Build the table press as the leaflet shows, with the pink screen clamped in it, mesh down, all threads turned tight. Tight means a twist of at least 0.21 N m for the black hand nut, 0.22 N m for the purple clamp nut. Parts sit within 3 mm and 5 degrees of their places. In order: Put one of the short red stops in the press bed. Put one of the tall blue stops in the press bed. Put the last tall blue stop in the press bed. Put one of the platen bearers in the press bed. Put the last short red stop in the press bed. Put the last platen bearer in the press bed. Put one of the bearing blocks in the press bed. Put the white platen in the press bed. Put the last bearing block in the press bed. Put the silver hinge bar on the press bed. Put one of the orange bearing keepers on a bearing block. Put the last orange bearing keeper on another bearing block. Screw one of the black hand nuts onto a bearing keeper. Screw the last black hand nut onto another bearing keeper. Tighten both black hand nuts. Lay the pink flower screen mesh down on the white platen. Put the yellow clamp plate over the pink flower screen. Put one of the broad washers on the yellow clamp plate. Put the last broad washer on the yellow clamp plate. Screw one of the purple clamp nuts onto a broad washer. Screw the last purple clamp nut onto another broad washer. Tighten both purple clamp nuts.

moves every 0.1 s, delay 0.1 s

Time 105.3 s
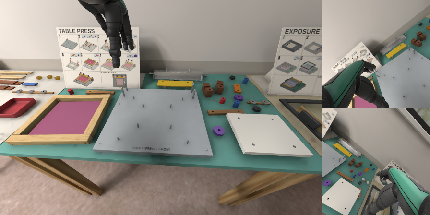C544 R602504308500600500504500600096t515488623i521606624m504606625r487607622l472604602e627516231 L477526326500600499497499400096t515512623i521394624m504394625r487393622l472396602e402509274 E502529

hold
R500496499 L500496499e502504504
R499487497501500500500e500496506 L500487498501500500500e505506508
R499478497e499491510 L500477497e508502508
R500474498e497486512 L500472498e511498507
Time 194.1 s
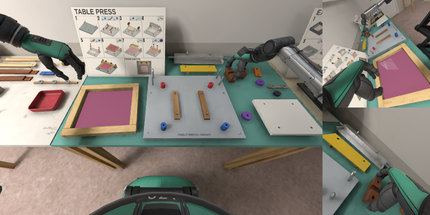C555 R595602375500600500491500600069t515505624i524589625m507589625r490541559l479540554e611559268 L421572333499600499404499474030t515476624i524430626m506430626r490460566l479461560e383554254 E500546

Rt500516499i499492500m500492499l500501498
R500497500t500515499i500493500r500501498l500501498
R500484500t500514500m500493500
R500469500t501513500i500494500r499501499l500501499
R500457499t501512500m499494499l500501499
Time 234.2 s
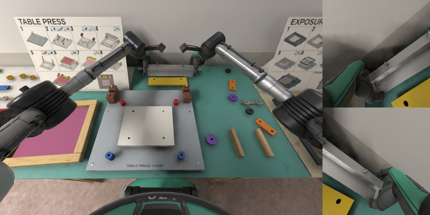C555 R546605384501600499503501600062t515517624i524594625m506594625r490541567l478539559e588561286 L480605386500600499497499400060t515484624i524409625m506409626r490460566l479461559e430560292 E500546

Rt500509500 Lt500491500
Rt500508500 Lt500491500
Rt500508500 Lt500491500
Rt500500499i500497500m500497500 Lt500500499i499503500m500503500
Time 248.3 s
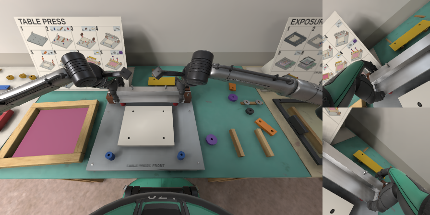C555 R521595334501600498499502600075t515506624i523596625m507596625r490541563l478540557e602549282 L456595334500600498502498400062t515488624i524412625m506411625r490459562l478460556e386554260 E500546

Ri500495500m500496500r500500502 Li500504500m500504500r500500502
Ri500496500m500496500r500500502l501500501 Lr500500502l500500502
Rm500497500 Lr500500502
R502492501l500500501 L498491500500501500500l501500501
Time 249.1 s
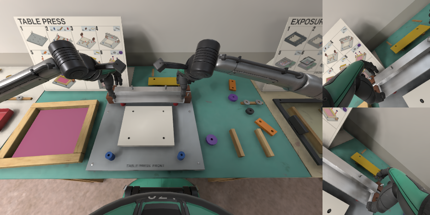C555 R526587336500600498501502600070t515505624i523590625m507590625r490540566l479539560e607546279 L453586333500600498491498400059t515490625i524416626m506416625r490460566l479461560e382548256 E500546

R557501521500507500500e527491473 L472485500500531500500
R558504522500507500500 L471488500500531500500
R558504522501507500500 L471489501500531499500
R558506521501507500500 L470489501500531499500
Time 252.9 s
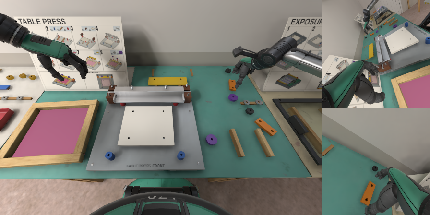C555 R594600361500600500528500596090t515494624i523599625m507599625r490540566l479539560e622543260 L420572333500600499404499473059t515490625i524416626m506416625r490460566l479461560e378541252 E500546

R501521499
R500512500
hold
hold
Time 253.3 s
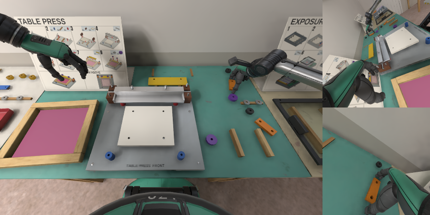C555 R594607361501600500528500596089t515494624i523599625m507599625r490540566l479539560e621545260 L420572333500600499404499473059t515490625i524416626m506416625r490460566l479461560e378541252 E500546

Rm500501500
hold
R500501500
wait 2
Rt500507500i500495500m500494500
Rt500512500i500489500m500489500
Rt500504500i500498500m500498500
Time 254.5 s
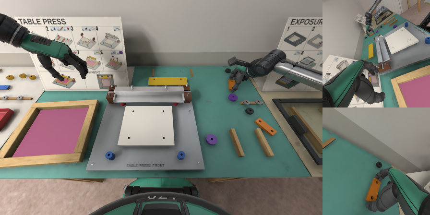C555 R594607361501600500528500596068t515506625i524589626m507590625r490540564l479539557e621545260 L420572333500600499404499473059t515490625i524416626m506416625r490460566l479461560e378541252 E500546

Rt502533495r500500497l501501497
Rt502529496i499486499m499485498
Rt502526497i499488500m499487499r500500497l500500498
Rt502522498i499490500m499489499l500500498
Rt502518499i500492500m500491499r500501497l500500498
Rt501515499i500493500m500492499r500501497l500501498
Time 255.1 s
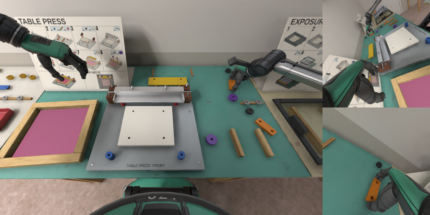C555 R594607361501600500528500596068t515506625i523590626m506590625r490540560l479540553e621545260 L420572333500600499404499473059t515490625i524416626m506416625r490460566l479461560e378541252 E500546

Rt501514499i500494500m500493499
R498494499t501512500i500495500m500494500r500501498l500501499
R494479497t501511500l500501499
R480469493500498500500t501510500i500495500m500495500r499501499
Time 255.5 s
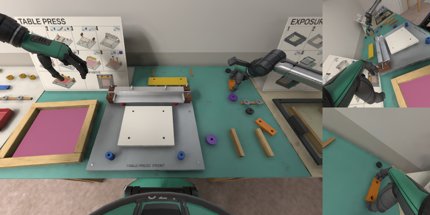C555 R593606360500600500528500596069t515506624i524590625m506590625r490541557l479541552e622544259 L420572333500600499404499473059t515490625i524416626m506416625r490460566l479461560e378541251 E500546

R461471486500495500500t501511500r499501499
R447477480499493500500t501512500m500494500r499502499
R442480478499492500500t500512500e496497509
R442481479499492500500e493496514
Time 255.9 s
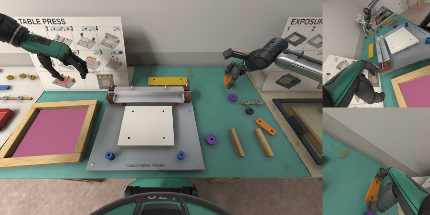C555 R576595354501600500521500598070t516505624i524590625m507590625r490543556l478542551e621542261 L420572333500600499404499473059t515490625i524416626m506416625r490460566l479461560e378541252 E500546

R442482479500492500500
R442482478500492500500
R441481478499492500500
R443481479499493500500
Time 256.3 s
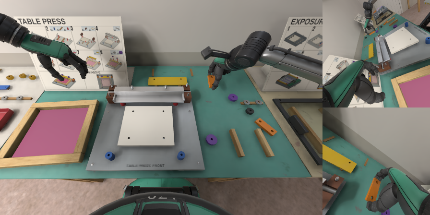C555 R552587345501600500510500600070t515506624i524590625m507590625r490543556l478542551e616543269 L420572333500600499404499473059t515490625i524416626m506416625r490460566l479461560e378541252 E500546

R446483480499493500500
R458492484499494500500e482500521
R474506490500496501500e489501511
R488512495
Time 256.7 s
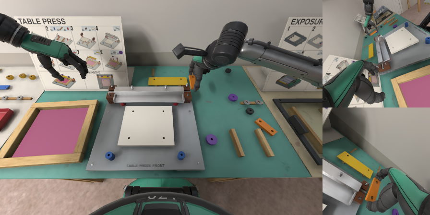C555 R532582338501600499501501600070t515506624i524590625m507590625r490543556l478542551e609543277 L420572333500600499404499473059t515490625i524416626m506416625r490460566l479461560e379541251 E500546

R496508498
hold
hold
R500499500
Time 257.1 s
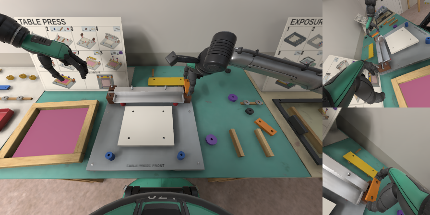C555 R530585337500600500500500600070t515506624i524590625m507590625r490543556l478542551e608544278 L420572333500600499404499473059t515490625i524416626m506416625r490460566l479461560e378541252 E500546

hold
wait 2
R499502501500500495500
R499505502501499491500
R499506502501499492500
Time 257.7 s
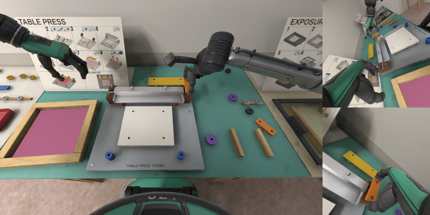C555 R530586338506600500499500600070t515506624i524590625m507590625r490543556l478542551e606544280 L420572333500600499404499473059t515490625i524416626m506416625r490460566l479461560e378541252 E500546

R500506501
R500505500
R500505499
R500505499
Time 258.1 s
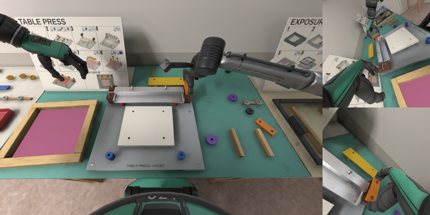C555 R530589338509600501499500600070t515505624i524590625m507590625r490543556l478542551e605545281 L420572333500600499404499473059t515490625i524416626m506416625r490460566l479461560e378541252 E500546

R500505500
hold
hold
hold
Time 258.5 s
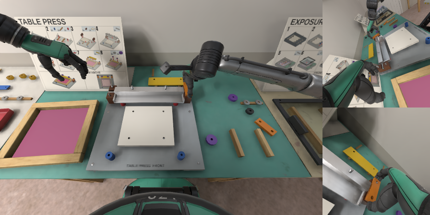C555 R530590338509600500499500600070t515505624i524590625m507590625r490543556l478542551e605546280 L420572333500600499404499473059t515490625i524416626m506416625r490460566l479461560e378541252 E500546

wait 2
R500504499500500501500
R500508499
R501507499
hold
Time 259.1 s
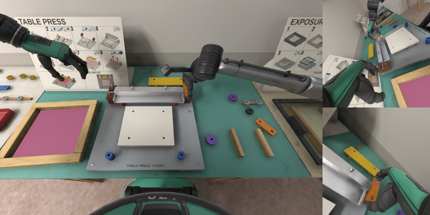C555 R530593338509600500499500600070t515505624i524590625m507590625r490543556l478542551e606547280 L420572333500600499404499473059t515490625i524416626m506416625r490460566l479461560e378541252 E500546

R500500500
hold
Rt501509500m500495499 Lt500503500i500497500m500497500
Rt500503500i500499500m500498500 Lt500509500i500491500m500491500
Rt500499500i500501500m500501500 Lt500514500i500486500m500486500
Rt500499500i500502500m500502500 Lt500513500i500488500m500488500
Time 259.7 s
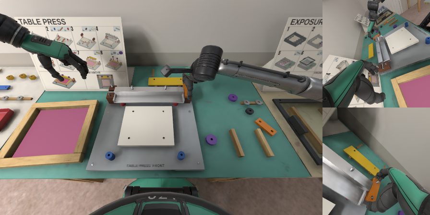C555 R530593338509600500499500600071t515505624i524590625m507590625r490543556l478542551e606547280 L420572333500600499404499473070t515495625i524411626m506410625r490460566l479461560e378541252 E500546

Rt500498500i500502500m500502500
Rt500498500i500503500m500503500
Rt500495500i500504500m500504500r500499501l500499501
Ri500503500m500502500
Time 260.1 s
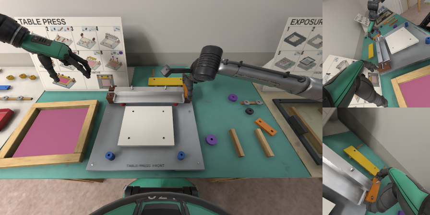C555 R530593338509600500499500600076t515502624i524593625m507593625r490543556l478542551e606547280 L420572333500600499404499473090t515506625i524401626m507401625r490460566l479461560e378541252 E500546

Ri500501500r500498506l501498505
Rr500499504l501499504
Rr500499507l501498504
Rr500499505l501498503
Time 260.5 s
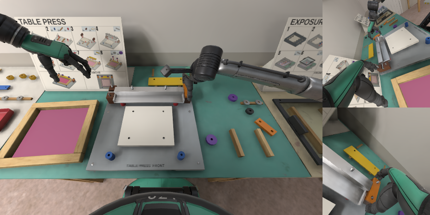C555 R530593338509600500499500600082t515498624i524595625m507595625r490541561l479540555e606547280 L420572333500600499404499473090t515506625i524401626m507401625r490460566l479461560e378541252 E500546

Rl501499503
hold
R501497499r500500501 L503500500
R505484499499497501500l500501501 L519501499500504500500
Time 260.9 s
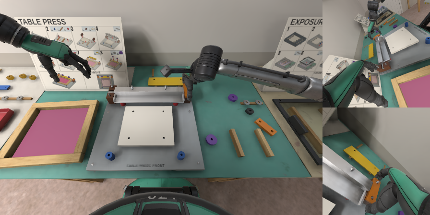C555 R530593338509600500499500600082t515498624i524595625m507595625r490540565l479538558e606547280 L420572333500600499404499473090t515506625i524401626m507401625r490460566l479461560e378541252 E500546

R513472499499492501500 L537502498500509500500
R527473499499483501500 L555502497500513500500
R540482497498475501500 L565502497500515500500
R547487496497470502500 L570503497501516500500
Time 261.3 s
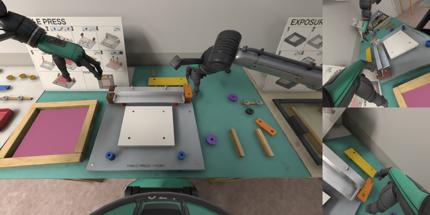C555 R538583337508600500482501598082t515498624i524595625m507595625r490540566l479539559e616541270 L437573333499600499401499487090t515506625i524401626m507401625r490460566l479461560e384546261 E500546

R547488496498469503500 L570503497501516499500e527511537
R547488497499470503500 L569503497500517499500e532509538
R547489497499470502500 L568503497500517499500e537508538
R547489498499470502500 L569502497500516499500e542507537
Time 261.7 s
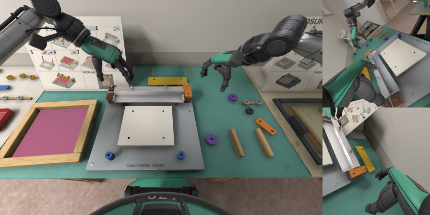C555 R557578335505600500442503581082t515498624i524595625m507595625r490540566l479539559e626536252 L467575332499600499401500511090t515506625i524401626m507401625r490460566l479461560e397550277 E500546

R547489498499469502500 L569503497500516499500e546505535
R547489497499469502500 L569503497501516499500e551502532
R546488497499470502500 L569503497501516499500e555500528
R539491497499474502500 L566503497501515499500e557497525
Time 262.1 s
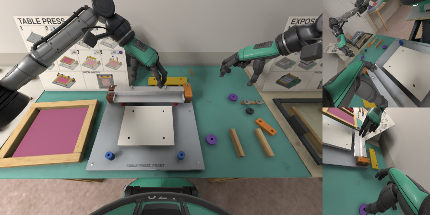C555 R576574334502600501412501548082t515498624i524595625m507595625r490540566l479539559e627535248 L496576331500600499406500534090t515506625i524401626m507401625r490460566l479461560e418551291 E500546

R530494498499480501500 L561503498501514500500
R517496499499489500500 L548502499501511500500
R506498500499496500500 L534501499500508499500
L517501499500504499500
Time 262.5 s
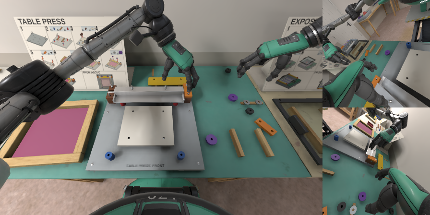C555 R587571333500600501403500526082t515498624i524595625m507595625r490540566l479539559e626535250 L519577330499600499414500551090t515506625i524401626m507401625r490460566l479461560e438549297 E500546

hold
L500499500501500499500
hold
B500499499
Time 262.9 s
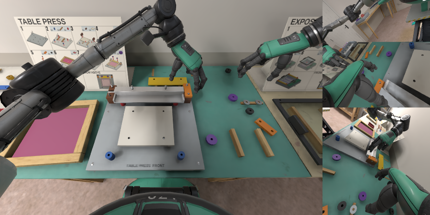C555 R587571334500600500403500526082t515498624i524595625m507595625r490540566l479539559e627535250 L522577330500600500415500553090t515506625i524401626m507401625r490460566l479461560e440549297 E500546

B500495492
B500487478
B499478462
R505501499 B498470448
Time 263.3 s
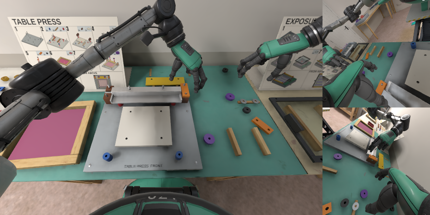C555 R587571334501600500403501526082t515498624i524595625m507595625r490540566l479539559e630535248 L522577330501600500415501553090t515506625i524401626m507401625r490460566l479461560e444549298 E500546

B497464437
B497460430
B496459428
B497460430
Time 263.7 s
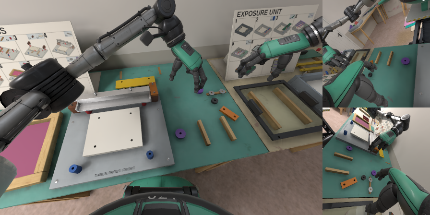C555 R587571333500600500403500526082t515498624i524595625m507595625r490540566l479539559e630535247 L522577330500600499415501553090t515506625i524401626m507401625r490460566l479461560e444549298 E500546

B497463435
B498468445
B498476458
B500485474
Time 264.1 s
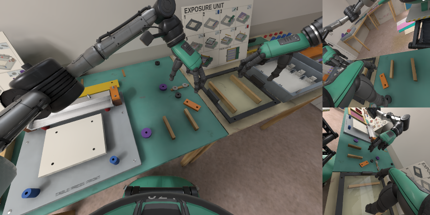C555 R586571334500600500403500526082t515498624i524595625m507595625r490540566l479539559e627535249 L522577330500600500415500553090t515506625i524401626m507401625r490460566l479461560e441549298 E500546

hold
hold
hold
hold
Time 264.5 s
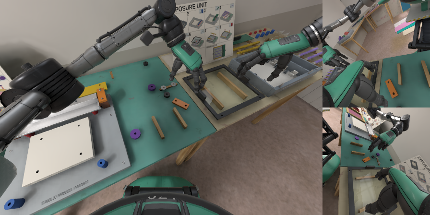C555 R587571333500600500403500526082t515498624i524595625m507595625r490540566l479539559e627535250 L522577330500600500415500553090t515506625i524401626m507401625r490460566l479461560e440549297 E500546

hold
hold
hold
hold
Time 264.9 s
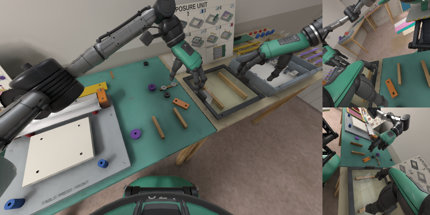C555 R587571334500600500403500526082t515498624i524595625m507595625r490540566l479539559e626535250 L522577330500600500415500553090t515506625i524401626m507401625r490460566l479461560e439549297 E500546

L500513500
L502527500500501500500
L503538501
L503541501
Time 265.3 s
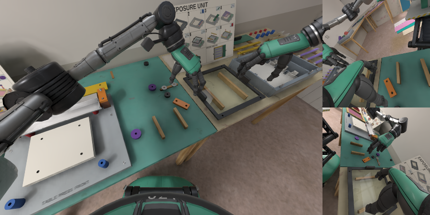C555 R587571334500600500403500526082t515498624i524595625m507595625r490540566l479539559e627535250 L522584330500600500416500554090t515506625i524401626m507401625r490460566l479461560e440553296 E500546

L502536500
L501526500
L500513500
L500505500
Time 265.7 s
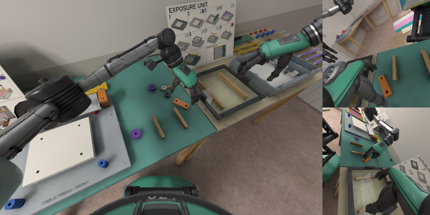C555 R587571333500600500403500526082t515498624i524595625m507595625r490540566l479539559e627535250 L523598330500600499416500554090t515506625i524401626m507401625r490460566l479461560e441558294 E500546

hold
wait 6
L501499500
hold
hold
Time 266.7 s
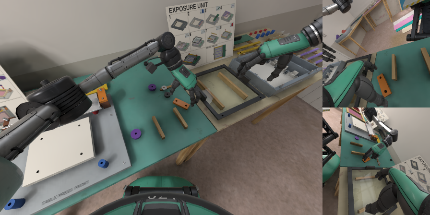C555 R587571334500600500403500526082t515498624i524595625m507595625r490540566l479539559e627535250 L523598331500600500416500554090t515506625i524401626m507401625r490460566l479461560e441558294 E500546

hold
L501510500500501500500
L502520501
L501524500
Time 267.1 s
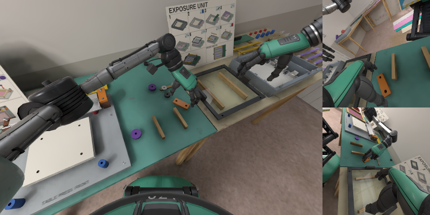C555 R587571334500600500403500526082t515498624i524595625m507595625r490540566l479539559e627535250 L524602331500600499416500555090t515506625i524401626m507401625r490460566l479461560e443560294 E500546

L500520500e501504498
L500512500
hold
hold
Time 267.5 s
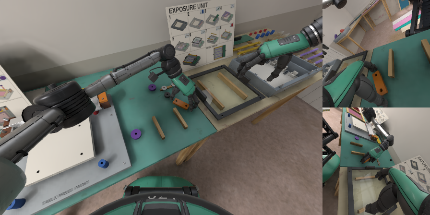C555 R587571334500600500403500526082t515498624i524595625m507595625r490540566l479539559e627535250 L524608331500600500416501555090t515506625i524401626m506401625r490460566l479461560e443561294 E500546

hold
Lt500498500i500502500m500503500
Lt500493500i500507500m500508500
Lt500489500i500511500m500511500
Lt500490499m500505500
Lt500497500i500503500m500505501
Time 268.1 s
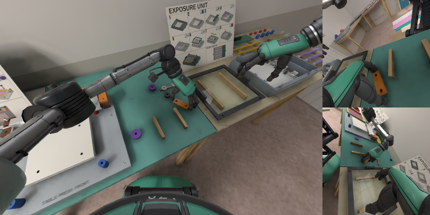C555 R587571334500600500403500526082t515498624i524595625m507595625r490540566l479539559e627535250 L524608331500600500416501555075t515499625i524410626m507409625r490460566l479461560e443561294 E500546

Li500499500m500501500
Lt501489501i499505500m500507500r500500499l500499499
L499501500500500501500t501475499i499512500m500512499r500500497l500500497
Lt502463496i499517499m499517498l501500497
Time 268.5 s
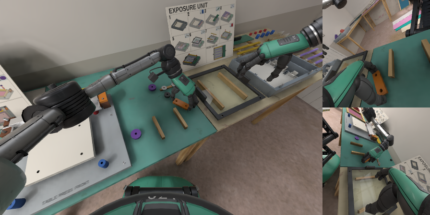C555 R587571334500600500403500526082t515498624i524595625m507595625r490540566l479539559e627535250 L524608331500600500416500555071t515497625i523412626m507411625r490460566l479461559e443561294 E500546

Lt502466496r500500497l501500497
Lt502469497r500500497l501499497
Lt502473497i499514499m500514498
Lt502476498i499513499m500512498r500500497l500500498
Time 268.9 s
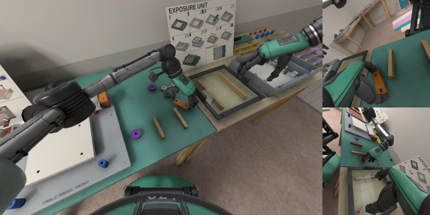C555 R587571334500600500403500526082t515498624i524595625m507595625r490540566l479539559e627535250 L524608331500600500416500555068t515495625i524412626m506412625r490460562l479460555e443561294 E500546

Lt501478499i499511500m500511499r500500497l500500498
Lt501480499i500510500m500510499l500500498
Lt501483499i500509500m500509499r500499497l500499498
Lt501484499i500509500m500508499
Li499508500l500499499
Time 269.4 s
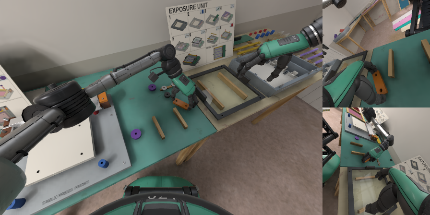C555 R587571334500600500403500526082t515498624i524595625m507595625r490540566l479539559e627535250 L524608331500600500416500555069t515496625i524412625m506412625r490460558l479460552e443561294 E500546

L499499500t501485500m500507500r500499499l500499499
L497486500500497500500t501487500i499507500
L493473500500492500500t500488500i500506500m500506500r500499499l500499499
L486472499500483500500t500489500r499499499
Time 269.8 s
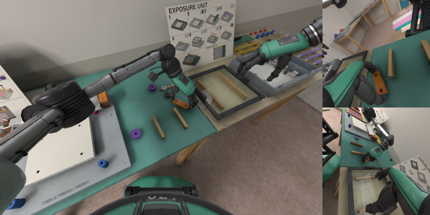C555 R587571334500600500403500526082t515498624i524595625m507595625r490540566l479539559e626535250 L523604331500600500415500552069t515496624i523412625m507412625r490458557l478459551e440560294 E500546

L479480498500475500500
L475485499500471500500r499499500
L475487499500471500500i500505500m500505499r500499500
L476488499499471500500t500490500e461496487
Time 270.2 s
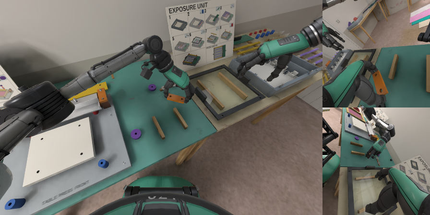C555 R587571334500600500403500526082t515498624i524595625m507595625r490540566l479539559e627535250 L515596331500600500402499519069t515496624i524412625m507412625r490458556l478458551e423560290 E500546

L476488499499471500500
L476487499499471500500
L476488498499471500500
L475488498500470500500
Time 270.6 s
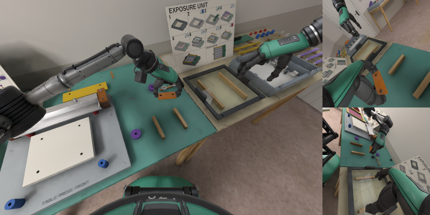C555 R587571334500600500403500526082t515498624i524595625m507595625r490540566l479539559e627535250 L504591330500600499403500477070t515497624i524412625m507412625r490457556l478458551e409558283 E500546

L475488499500470500500
L476488499499471500500i499504500m499504500
L476488499499471501500t501491500
L476488499499471501500
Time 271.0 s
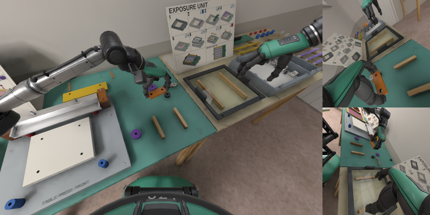C555 R587571334500600500403500526082t515498624i524595625m507595625r490540566l479539559e627535250 L494586330500600499421500438070t515497624i524412625m506412625r490457556l478458551e400555278 E500546

L476488499500470500500
L476488499500470500500e490492494
L476488499500471501500e493491497
L476488499499471501500
